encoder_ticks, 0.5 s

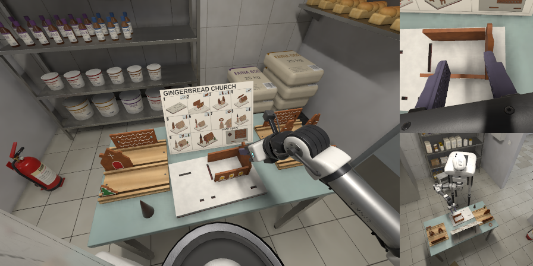R joints 91 85 -79 141 -89 64 4, 622 -22 193, 44 41 -80, 71 -70 3, 43. Torso joints 674. Base. Head 19 47. Camera 245 26 637, 64 22 -73, 32 -95 0
3084,3016,1145,3647,1034,2773,2098,43,674,0,0,2048,2263,2583

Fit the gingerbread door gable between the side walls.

2919,3092,1226,3669,1159,2821,2056,43,674,0,0,2048,2263,2583
